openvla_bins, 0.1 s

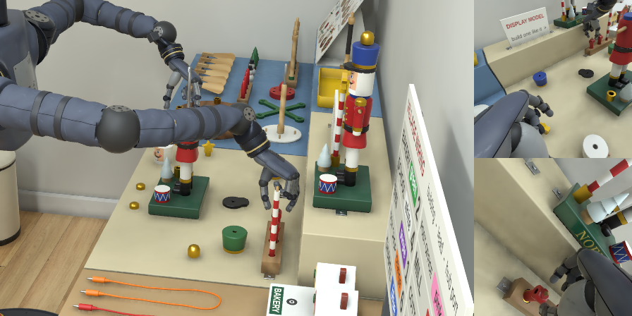R 96 108 1812, -8 97 23, 99 9 -7, 19, tips 15 23 124, 15 71 125, 6 44 74, -10 40 66, -22 39 59. L -155 -141 2192, -21 98 1, -93 -20 32, 46, tips 15 -5 124, 15 -88 125, 6 -43 74, -10 -40 66, -22 -39 59. Base. Camera 953, 5 -90 -42

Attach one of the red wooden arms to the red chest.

128 132 130 128 128 128 37 128 128 128 128 128 128 128 128 128 128 128 128 128 128 128 128 128 128 128 128 128 123 128 128 128 128 128 128 128 128 128 128 128 128 128 128 128 128 128 128
